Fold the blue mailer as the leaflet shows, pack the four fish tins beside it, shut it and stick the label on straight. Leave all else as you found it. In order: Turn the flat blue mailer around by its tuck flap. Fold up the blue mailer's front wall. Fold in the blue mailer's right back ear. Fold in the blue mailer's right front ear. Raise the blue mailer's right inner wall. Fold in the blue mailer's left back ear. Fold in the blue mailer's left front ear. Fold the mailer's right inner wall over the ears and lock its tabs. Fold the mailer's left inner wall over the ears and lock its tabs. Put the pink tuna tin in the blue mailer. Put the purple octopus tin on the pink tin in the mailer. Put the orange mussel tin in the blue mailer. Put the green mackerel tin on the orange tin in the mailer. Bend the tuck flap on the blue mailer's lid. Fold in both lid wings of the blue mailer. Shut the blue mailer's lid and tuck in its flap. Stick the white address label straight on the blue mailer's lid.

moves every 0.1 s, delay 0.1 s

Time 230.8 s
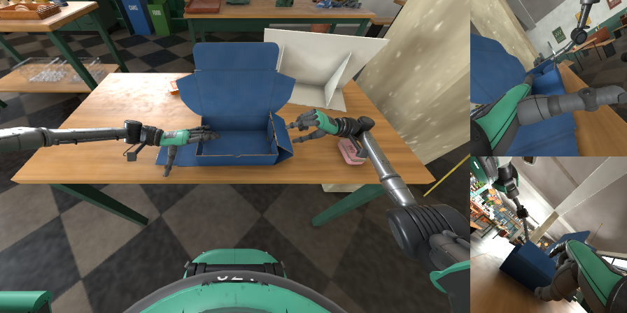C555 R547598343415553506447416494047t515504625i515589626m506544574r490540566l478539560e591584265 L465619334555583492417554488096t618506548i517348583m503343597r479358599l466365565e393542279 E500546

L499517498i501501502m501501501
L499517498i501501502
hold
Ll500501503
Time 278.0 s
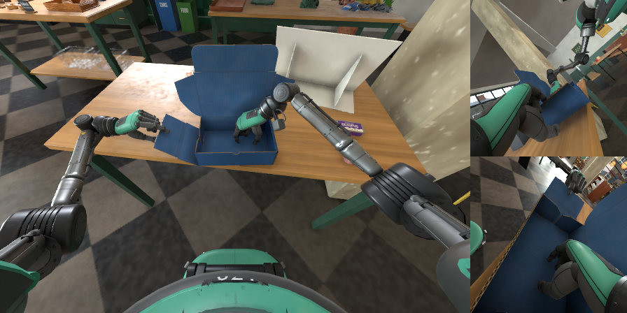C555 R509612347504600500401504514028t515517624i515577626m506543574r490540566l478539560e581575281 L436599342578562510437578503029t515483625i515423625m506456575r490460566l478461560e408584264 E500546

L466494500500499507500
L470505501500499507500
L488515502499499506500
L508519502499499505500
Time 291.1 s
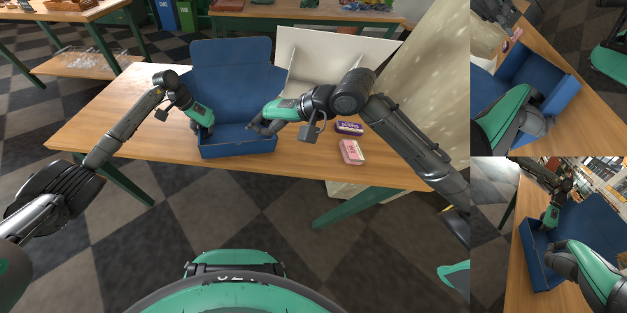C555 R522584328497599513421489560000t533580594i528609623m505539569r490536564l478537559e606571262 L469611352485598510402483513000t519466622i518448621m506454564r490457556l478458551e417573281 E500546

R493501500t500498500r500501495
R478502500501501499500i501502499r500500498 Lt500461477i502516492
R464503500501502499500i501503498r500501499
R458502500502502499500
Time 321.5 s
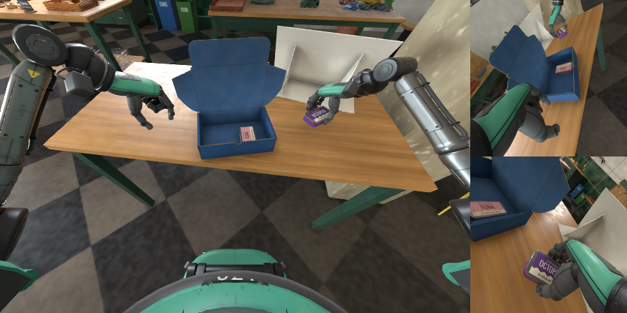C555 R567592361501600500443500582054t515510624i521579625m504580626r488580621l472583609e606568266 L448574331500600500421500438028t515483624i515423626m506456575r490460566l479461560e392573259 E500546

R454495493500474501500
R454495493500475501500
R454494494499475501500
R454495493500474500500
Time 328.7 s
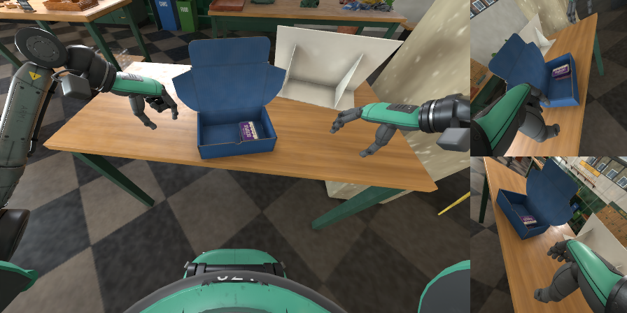C555 R575579319492599511443486581076t515501624i521592625m504593626r487592621l473594607e617571223 L453573331509600503417509445028t515483624i515423626m506456575r490460566l479461560e393574258 E500546

L527490493506513482500e501507493
L529485492508513479500e501508491
R500499500 L529481491509512476500e502509490
L528475491510511473500e502509488
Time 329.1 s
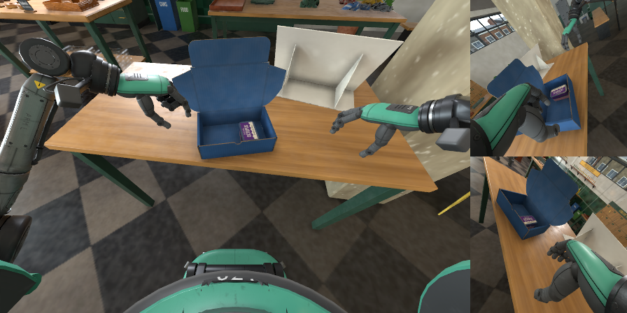C555 R575579319492599511443486581076t515501624i521592625m504593626r487592621l473594607e617571223 L463569328530595507414530460028t515483624i515423626m506456575r490460566l479461560e393576256 E500546

L525470492511509470500e502510487
L520464494511505468500e502510486
L513461498510501466500e503511485
L504458503509496464500e503511484
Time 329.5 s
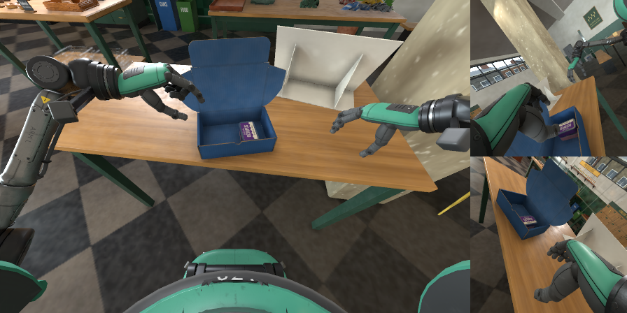C555 R575579319492599511443486581076t515501624i521592625m504593626r487592621l473594607e617571224 L475555325569571516433571478028t515483624i515423626m506456575r490460566l479461560e394580250 E500546

L494458509507491463500e504511482
L484462515503486464500e504511481
L473468522499481465500e505510480
L463479529495477468500e505511479
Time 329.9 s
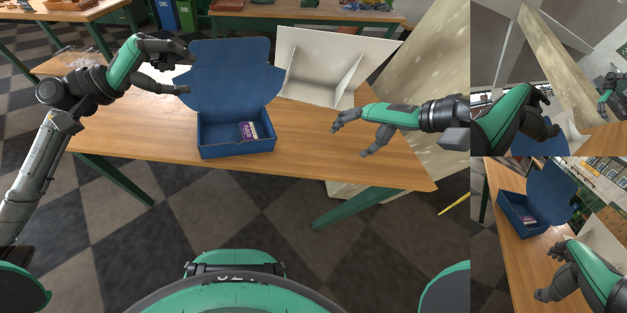C555 R575579319492599511443486581076t515501624i521592625m504593626r487592621l473594607e617571224 L473537330590529531477595478028t515483624i515423626m506456575r490460566l479461560e395584243 E500546

L454493534489474471500e505510478
L450511537483472475500e504509477
L448530536476472479500e504508476
L451548532470474484500
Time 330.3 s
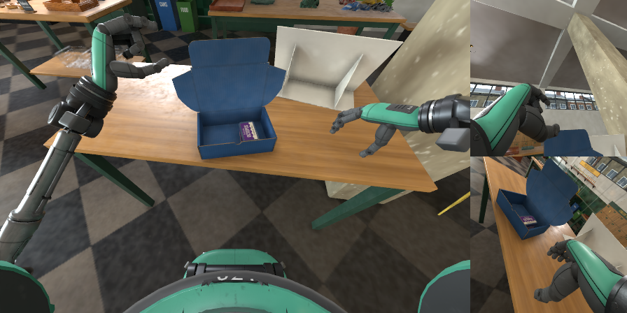C555 R575579319492599511443486581076t515501624i521592625m504593626r487592621l473594607e617571224 L454536345580505560523590463028t515483624i515423626m506456575r490460566l479461560e396587234 E500546

L456564525466478489500e505506475
L462576515463482495500e504504476
L466581503462486503500e501501477
L468575493464491511500e498498480
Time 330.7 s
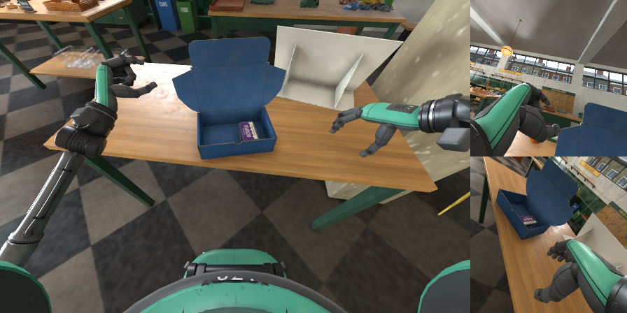C555 R575579319492599511443486581076t515501624i521592625m504593626r487592621l473594607e617571224 L436563354562528573547561436028t515483624i515423626m506456575r490460566l479461560e397589224 E500546

L467560486469497519500e494493485
L467542482475503524500e490490490
L468528480480507526500e488489494
L470519479484511525500e488489496
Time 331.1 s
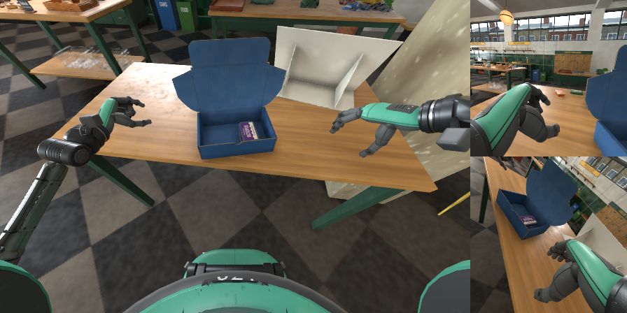C555 R575579319492599511443486581076t515501624i521592625m504593626r487592621l473594607e617571224 L423587347547568555536543417028t515483624i515423626m506456575r490460566l479461560e394585219 E500546

L474512479487514524500e489488497
L478506477489516522500e489487498
L482502476490518520500e489488498
L485499476492519518500e490489498
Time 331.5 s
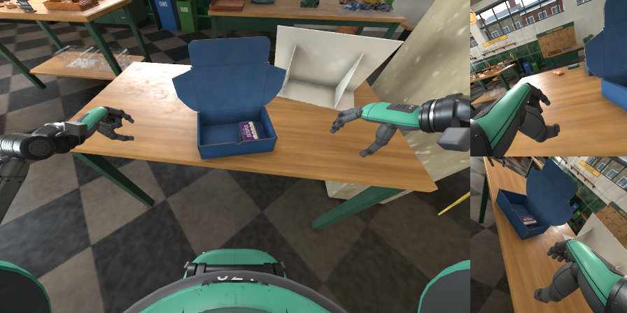C555 R575579319492599511443486581076t515501624i521592625m504593626r487592621l473594607e617571224 L412592338531589534506534406028t515483624i515423626m506456575r490460566l479461560e390581218 E500546

L488497477494520515500e491489499
L490495479495520513500e492489499
L492494480496519511500e493490499
L494492482498518510500e494491500
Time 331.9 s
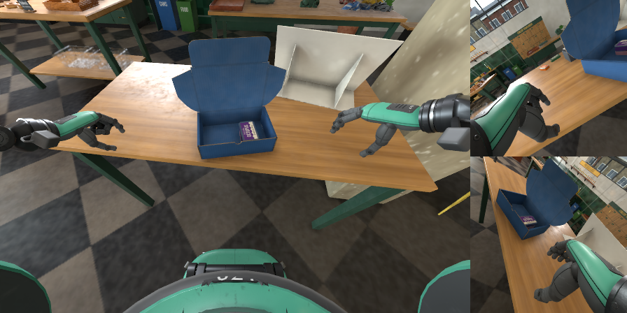C555 R575579319492599511443486581076t515501624i521592625m504593626r487592621l473594607e617571224 L407591328519596520474524407028t515483624i515423626m506456575r490460566l479461560e387577217 E500546

L496493483499516508500e494493499
L497493486499515507500e495494500
L497494489499512506500e496495501
L497494492500510504500e497495501
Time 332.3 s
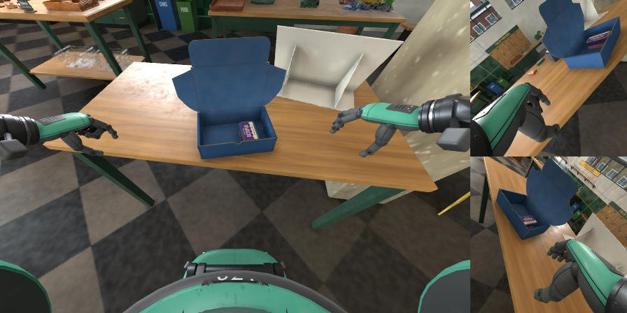C555 R575579319492599511443486581076t515501624i521592625m504593626r487592621l473594607e617571224 L405588321512598515452519415028t515483624i515423626m506456575r490460566l479461560e385574217 E500546

L498497493500507502500
L500498495500504501500
L500498498500502501500
L500499500
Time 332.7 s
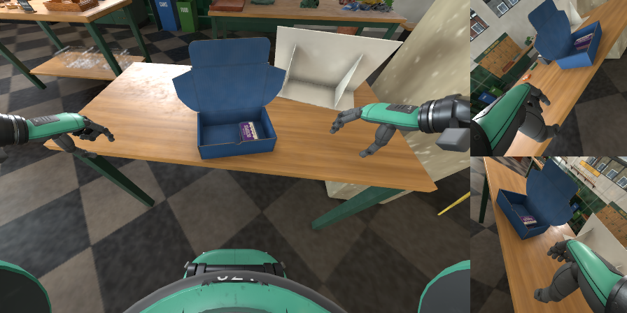C555 R575579319492599511443486581076t515501624i521592625m504593626r487592621l473594607e617571224 L405587319510598514444518419028t515483624i515423626m506456575r490460566l479461560e385574216 E500546

hold
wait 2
Li500499500
Lt500505501i501493501m499500508r500501503
Lt500515501i503483501m498491529r500502518l501503510
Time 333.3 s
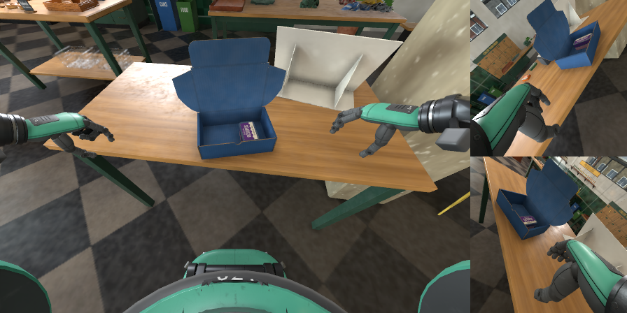C555 R575579319492599511443486581076t515501624i521592625m504593626r487592621l473594607e617571224 L405587319510598514443517419031t515484625i515421626m506457577r490460567l479461560e385574217 E500546

Lt500523500i505479500m498463546r497481546l500496533
Lt500523498i505482498m498441539r496443551l495467547
Li503488497m500456520r497439534l493437531
Lm500475502r500454508l494447511
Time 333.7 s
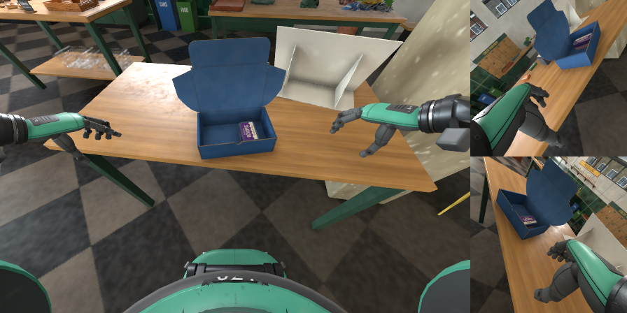C555 R575579319492599511443486581076t515501624i521592625m504593626r487592621l473594607e617571224 L405587319510598514443517419093t515510624i521398625m504405626r486413623l476430609e385574217 E500546

Lm500489499r501481498l497470496
Lr501492498l499490496
Ll499493496
Lr500498500 B500503497
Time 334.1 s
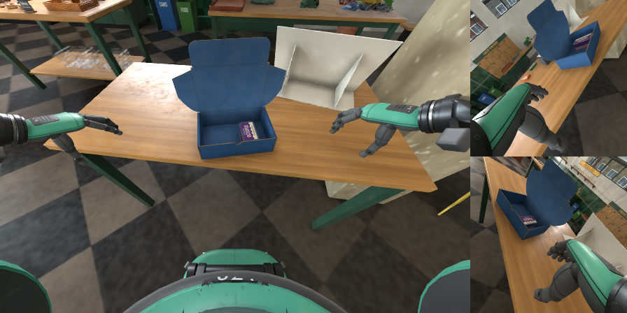C555 R575579319492599511443486581076t515501624i521592625m504593626r487592621l473594607e617571224 L405587319510598514443517419096t515512623i521395624m504395625r488394621l472400605e385574217 E500546

Lm500499500 B502509488
B504518477
B506527465
B508536455
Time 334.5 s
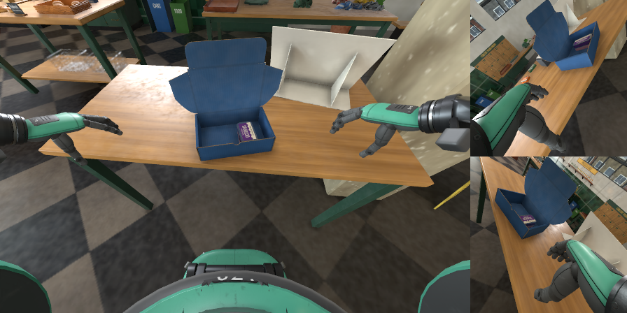C555 R575579319492599511443486581076t515501624i521592625m504593626r487592621l473594607e616571224 L404587319509598514443517419096t515512623i521395624m504394625r487393622l472398604e384574217 E500546

B510544445
B512551437
B514556428
B516561422
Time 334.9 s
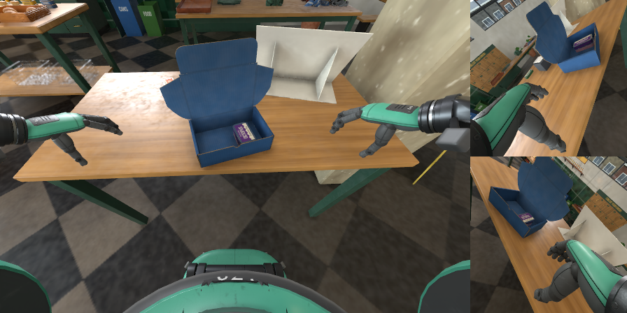C555 R575579319492599512443486581076t515501624i521592625m504593626r487592621l473594607e617571224 L405587319510598515443517419096t515512623i521395624m504394625r487393622l472398604e384574217 E500546

B517564417
B517567415
B518568413
B518568414
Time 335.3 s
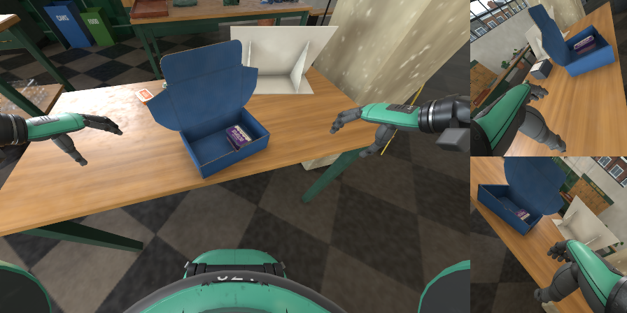C555 R575579319492599512443486581076t515501624i521592625m504593626r487592621l473594607e620571227 L405587319510598514443517419096t515512623i521395624m504394625r487393622l472398604e388574213 E500546

B518566415
B516564419
B515560424
B513554431
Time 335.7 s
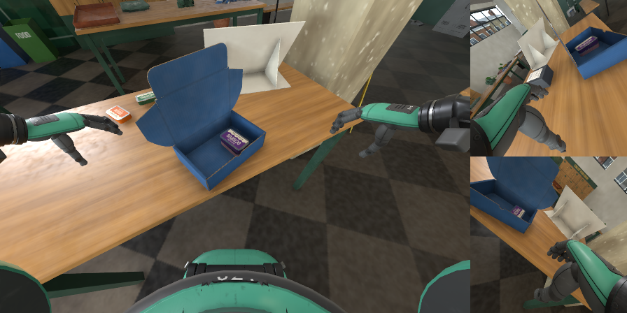C555 R575579319492599511443486581076t515501624i521592625m504593626r487592621l473594607e617571224 L405587319510598514443517419096t515512623i521395624m504394625r487393622l472398604e385574217 E500546

B512548439
B509541448
B507533458
B505524468
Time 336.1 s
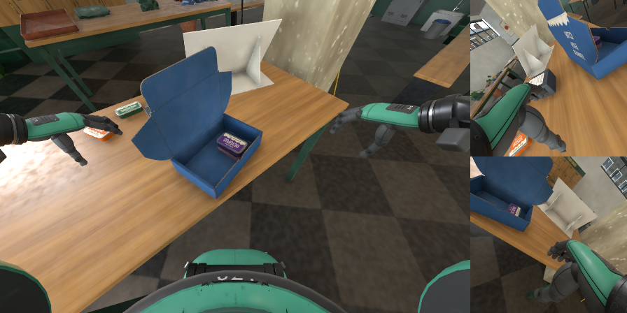C555 R575579319492599511443486581076t515501624i521592625m504593626r487592621l473594607e618571223 L405587319510598514444517419096t515512623i521395624m504394625r487393622l472398604e385574216 E500546

B503516480
hold
hold
R502500499
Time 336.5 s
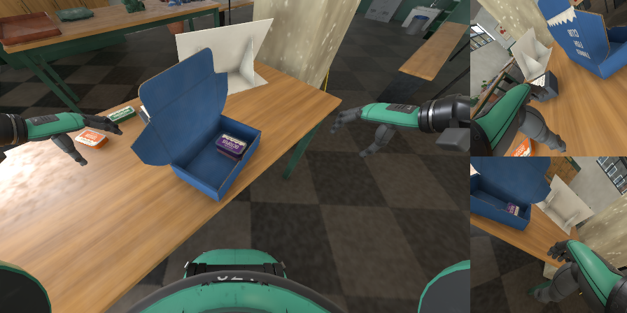C555 R575579319492599511443486581076t515501624i521592625m504593626r487592621l473594607e617571224 L405587319510598514443517419096t515512623i521395624m504394625r487393622l472398604e385574216 E500546

hold
hold
hold
hold
